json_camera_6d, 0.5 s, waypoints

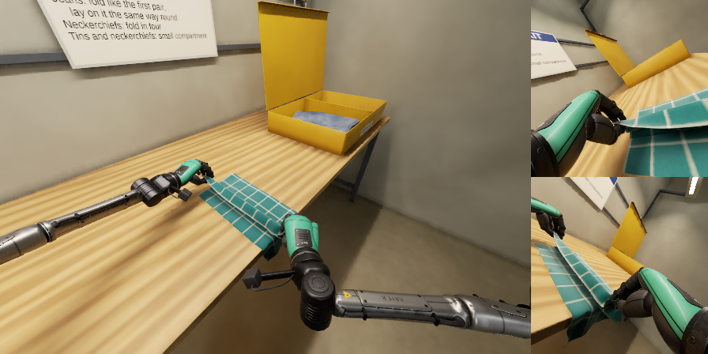R 55 144 513, -9 29 95, 8 -95 29, 0, tips 14 44 124, 25 49 125, 4 51 127, -13 47 122, -28 49 110. L -206 4 703, 34 31 89, -26 94 -22, 0, tips 15 -44 122, 21 -57 125, 4 -57 124, -13 -53 122, -28 -54 109. Base. Head 0 28. Camera 1291, 0 -80 -59
{"right": {"position": [0.055, 0.144, 0.513], "rotation": [-0.993, -0.105, -0.063, 0.082, -0.952, 0.294], "gripper": 0.000, "thumb": [0.014, 0.044, 0.124], "index": [0.025, 0.049, 0.125], "middle": [0.004, 0.051, 0.127], "ring": [-0.013, 0.047, 0.122], "little": [-0.028, 0.049, 0.110]}, "left": {"position": [-0.206, 0.004, 0.703], "rotation": [0.905, 0.157, -0.396, -0.261, 0.939, -0.224], "gripper": 0.000, "thumb": [0.015, -0.044, 0.122], "index": [0.021, -0.057, 0.125], "middle": [0.004, -0.057, 0.124], "ring": [-0.013, -0.053, 0.122], "little": [-0.028, -0.054, 0.109]}, "base": [0.000, 0.000, 0.000], "head": [-0.001, 0.489]}

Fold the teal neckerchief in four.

{"right": {"position": [0.043, 0.166, 0.512], "rotation": [-0.994, -0.096, -0.060, 0.076, -0.958, 0.278], "gripper": 0.000, "thumb": [0.018, 0.064, 0.115], "index": [0.019, 0.036, 0.120], "middle": [0.005, 0.041, 0.122], "ring": [-0.013, 0.047, 0.122], "little": [-0.028, 0.049, 0.110]}, "left": {"position": [-0.217, 0.026, 0.703], "rotation": [0.899, 0.167, -0.404, -0.276, 0.934, -0.227], "gripper": 0.001, "thumb": [0.017, -0.053, 0.118], "index": [0.020, -0.048, 0.122], "middle": [0.004, -0.054, 0.123], "ring": [-0.013, -0.052, 0.122], "little": [-0.028, -0.054, 0.109]}, "base": [0.000, 0.000, 0.000], "head": [0.000, 0.489]}
